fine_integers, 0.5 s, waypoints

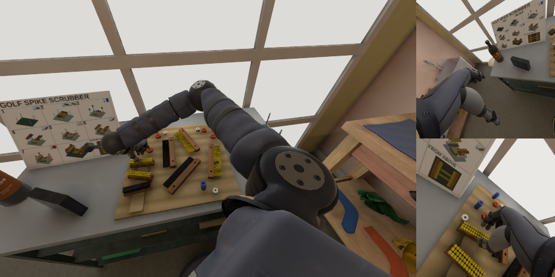R 598 -190 91, 0 0 -100, 71 -71 0, 28, tips 15 25 124, 24 68 125, 7 68 125, -10 40 66, -21 39 59. L 401 305 461, 0 0 -100, -100 0 0, 96, tips 15 12 123, 21 -106 124, 4 -106 125, -13 -107 122, -28 -104 102. Base. Head -52 44. Camera 101 -63 602, 44 -57 -70, -79 -61 0
59775,-19026,9082,29015,12018,-44,2760,1487,2517,12448,2397,6794,12532,660,6761,12533,-957,3983,6554,-2138,3905,5908,40142,30510,46068,22219,-22186,15,9600,1500,1195,12310,2112,-10564,12424,400,-10617,12530,-1257,-10692,12153,-2816,-10435,10223,0,0,0,-9131,7751

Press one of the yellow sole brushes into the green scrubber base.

60050,-18796,8087,29011,12035,69,2755,1502,2525,12448,2393,6723,12529,657,6704,12489,-966,4048,6480,-2135,3914,5879,40058,30341,46177,22226,-22198,10,9600,1499,1195,12310,2112,-10563,12425,400,-10616,12531,-1257,-10692,12153,-2817,-10435,10223,6,0,0,-9126,7752
